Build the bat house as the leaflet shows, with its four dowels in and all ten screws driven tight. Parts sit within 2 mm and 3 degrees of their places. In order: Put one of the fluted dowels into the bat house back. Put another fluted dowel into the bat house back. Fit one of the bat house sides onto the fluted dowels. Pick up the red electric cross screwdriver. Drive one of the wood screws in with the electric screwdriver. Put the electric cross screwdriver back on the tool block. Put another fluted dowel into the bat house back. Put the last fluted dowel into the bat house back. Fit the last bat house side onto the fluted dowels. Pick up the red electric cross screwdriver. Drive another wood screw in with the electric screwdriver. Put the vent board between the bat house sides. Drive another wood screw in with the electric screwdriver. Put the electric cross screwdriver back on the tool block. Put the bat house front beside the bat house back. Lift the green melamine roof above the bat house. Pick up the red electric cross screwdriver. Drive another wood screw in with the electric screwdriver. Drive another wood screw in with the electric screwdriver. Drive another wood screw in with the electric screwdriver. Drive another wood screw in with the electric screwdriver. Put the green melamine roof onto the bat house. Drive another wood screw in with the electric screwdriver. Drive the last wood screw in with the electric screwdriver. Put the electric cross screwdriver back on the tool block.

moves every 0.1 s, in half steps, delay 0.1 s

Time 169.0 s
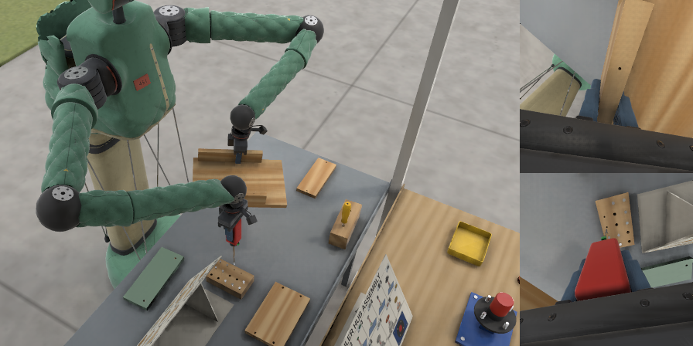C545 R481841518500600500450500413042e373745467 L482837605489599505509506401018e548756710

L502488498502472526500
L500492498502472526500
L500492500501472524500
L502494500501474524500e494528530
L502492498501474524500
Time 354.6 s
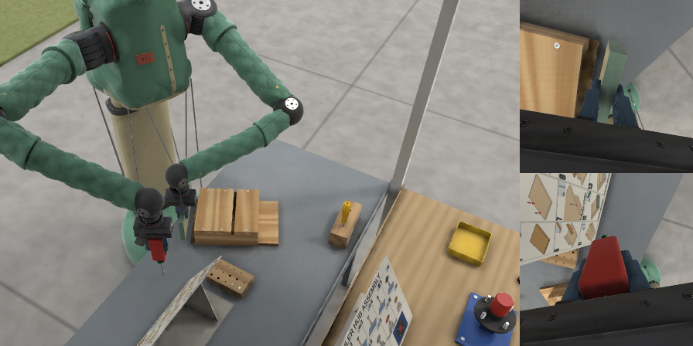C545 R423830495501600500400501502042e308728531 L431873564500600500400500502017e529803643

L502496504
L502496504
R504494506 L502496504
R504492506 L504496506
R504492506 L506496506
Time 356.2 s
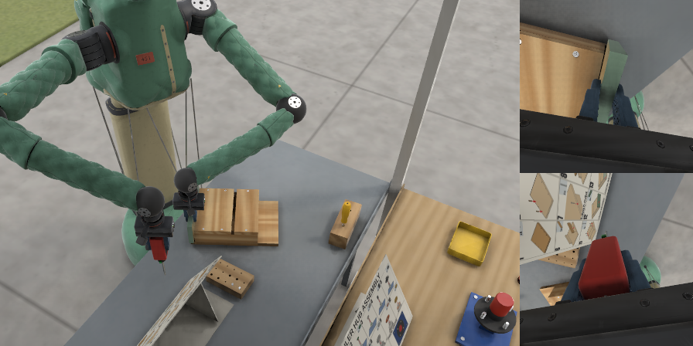C545 R423830495501600500400501502042e309728531 L439878563500600501400500502017e532804646

L506500502
hold
hold
hold
L502498504500500500517
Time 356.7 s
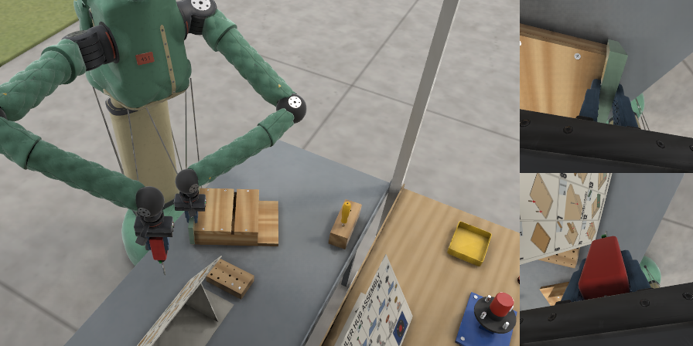C545 R423830495501600500400501502042e309728531 L440879563500600501400500502017e533804647

hold
hold
hold
R502494506500498500500 L500496504
R509496515500490500500 L500484504
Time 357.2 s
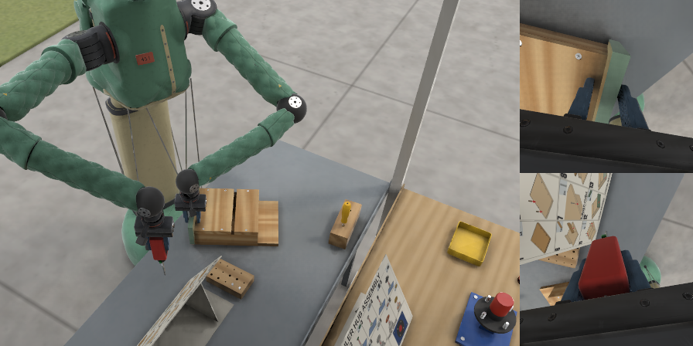C545 R423830496501600500400501501042e309728531 L440879564500600501400500502034e533804647

R523498525500478500500 L500470502
R541502544500462500500 L500452502
R557504559500446500500 L502442502
R564506570500438500500e569504486 L502450502
R570504572500434500500 L500464504
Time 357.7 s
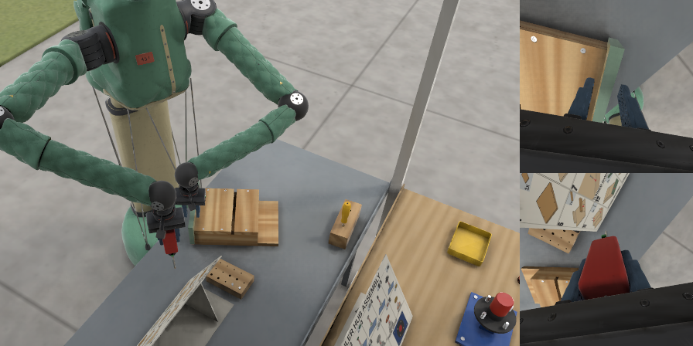C545 R433832505501600501405501470042e315729529 L440870563500600501400500502034e534801647

R568504570500434500500
R568506568500434500500
R565508552500436500500 L498496502
R568506536500434500500e583518491
R571504514500432500500e585518493 L500496502
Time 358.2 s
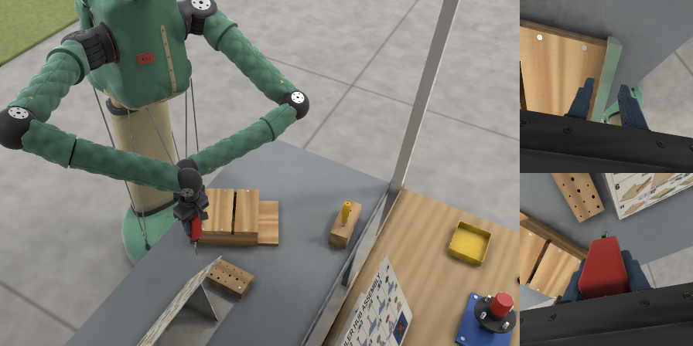C545 R450835520500600501437501422042e331730527 L440867564500600501400500502034e535799646

R572506494500434500500e582524495
R570506470500436500500e578532497
R571506454500434500500e584540497
R571506444500434500500e584540501
R572506440500434498500e588542503
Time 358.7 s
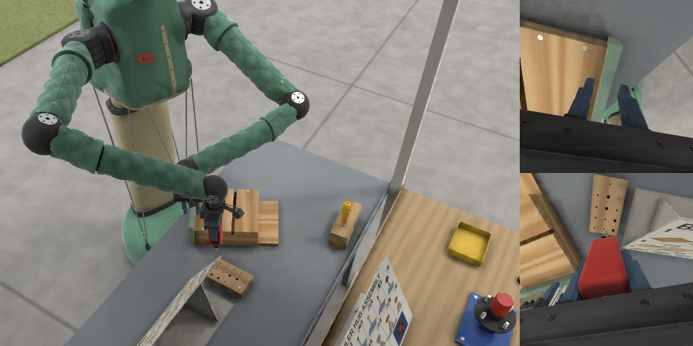C545 R468838514499600501492501400042e349734526 L440867564500600501400500502034e534799646

R572508438498432498500
R570510440498436500500
R555528455498450500500
R536540470498466500500
R517538485498480498500
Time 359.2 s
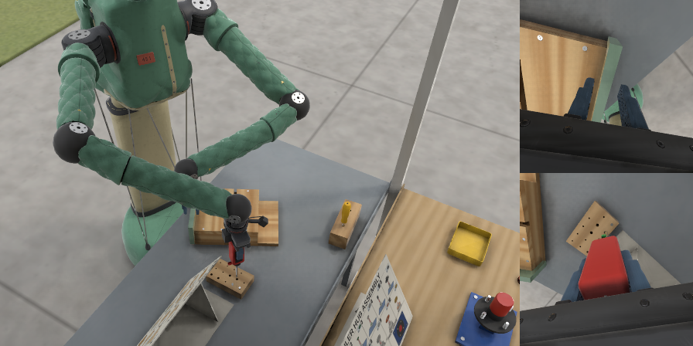C545 R485844500498600501543502410042e368743528 L440867564500600501400500502034e534799646

R504526496
R498510500
hold
hold
hold
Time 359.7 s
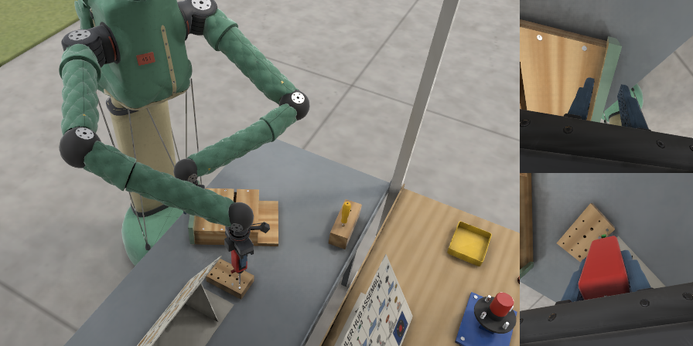C545 R487849498499600500548501412042e371748528 L440867564500600501400500502034e534799646

hold
hold
R498494502
R496494502 L498496502
hold
hold
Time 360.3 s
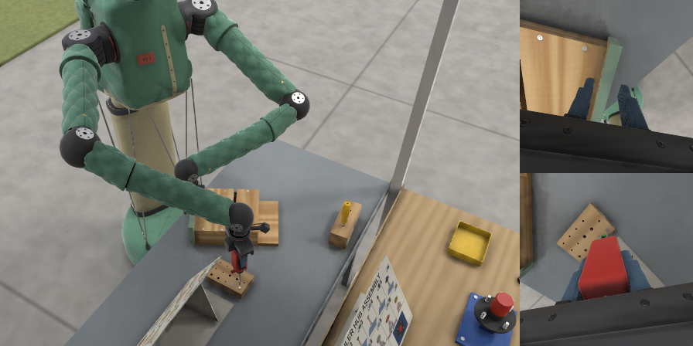C545 R486849498499600500548501412042e371748528 L440867563500600501400500502034e534799646

hold
R502502502
R502510500 L500498502
R502514500 L500498502
R502512502
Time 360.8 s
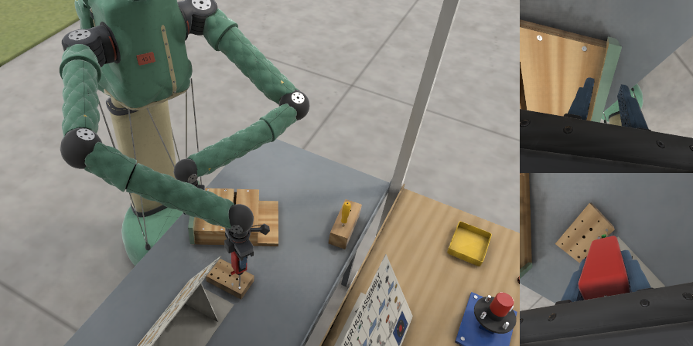C545 R487851498499600500548501412042e371749528 L440867563500600501400500502034e534799646

R500508502
R498508504
hold
hold
hold
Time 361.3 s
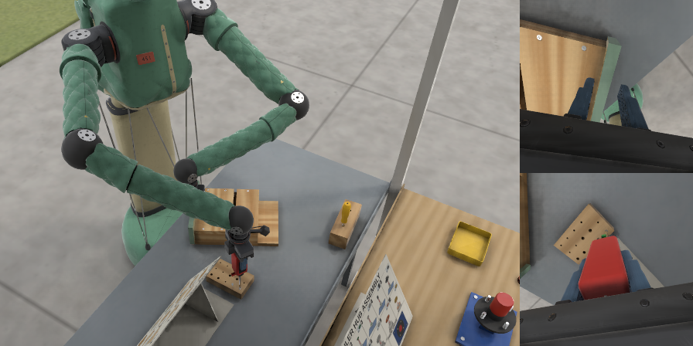C545 R487853498499600500548500412042e372750528 L440867564500600501400500502034e534799645

R500504502500500502500
hold
hold
hold
hold
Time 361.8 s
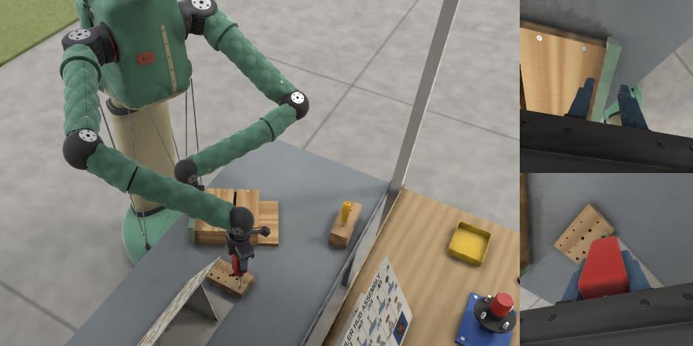C545 R487853497499600500548501412042e373751528 L440867563500600501400500502034e534799645

hold
hold
hold
R500488504 L516498501500488500465
R500470504 L538500498500476500500
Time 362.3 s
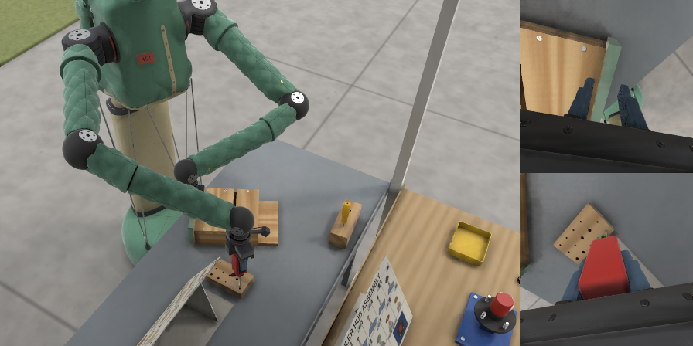C545 R487853497499600500548501412042e373751529 L440867563500600501400500501034e534799645

R500444504e512484503 L568502494500456500500
R500426504e508478502 L589502491500440500500
R500416504e510476503 L601504490500432500500
R498416508500500498500e502474502 L607504488498430500500
R484422529503502490500 L605506488498430498500
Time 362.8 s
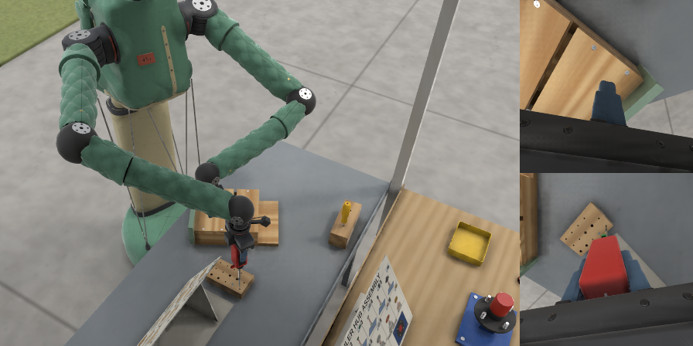C545 R487839497499600500548501412042e370743528 L460868560499600501410500456000e541801655

R465430552505506482500 L607506486500428498500
R443462579508508470500 L605508486500428498500
R430496600510510463500 L605506484500430500500
R423518612510510459500e364542494 L603506486500430500500
R423518614510512459500e362540504 L603508486500430500500
